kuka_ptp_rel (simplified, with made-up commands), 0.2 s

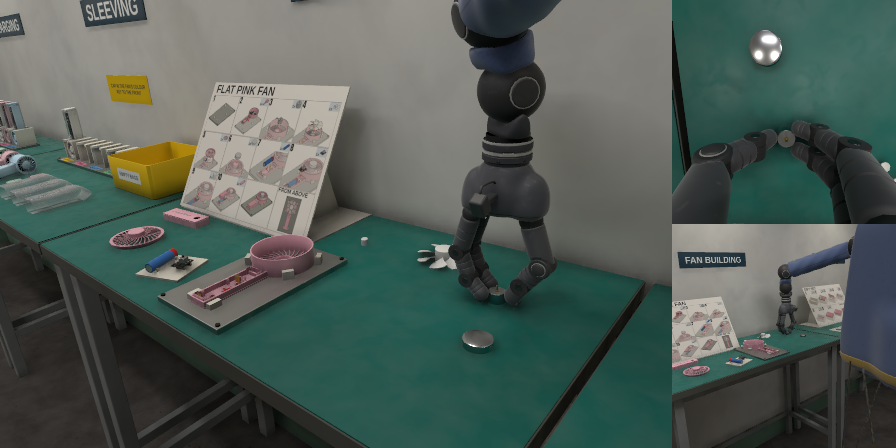R joints 102 17 -115 79 -71 16 51, 885 -48 24, 0 1 -100, -20 98 1, 18, tips 0 -20 177, 15 19 178, -15 20 178. Torso joints 596. Base. Camera 359 -445 376, 52 78 -36, 81 -58 -7

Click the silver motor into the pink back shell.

GRIP(11.0)
SET_thumb({thumb_x 0.0, thumb_y -0.7, thumb_z 0.5})
SET_index({index_x 0.0, index_y -2.0, index_z 0.0})
SET_middle({middle_x 0.0, middle_y -2.2, middle_z 0.0})
